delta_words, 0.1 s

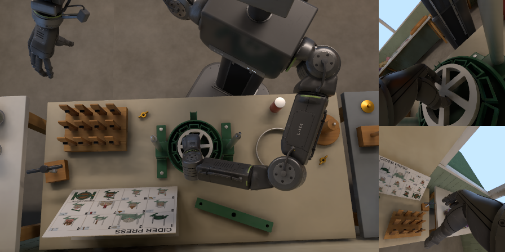R -333 775 341, 0 100 0, -50 0 -87, 81, tips 13 -10 103, 18 89 104, 3 90 105, -11 90 102, -24 88 86. L 20 1215 182, 0 100 -2, 4 -2 -100, 18, tips 13 -17 105, 13 -57 105, 5 -38 53, -9 -36 47, -18 -35 43. Base. Camera 2048, 0 98 21, 100 0 0

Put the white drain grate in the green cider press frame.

R right 0 L down 17 away 1 tipaway 0 close 15t501484497i501515496m500500500r500500500l500500500
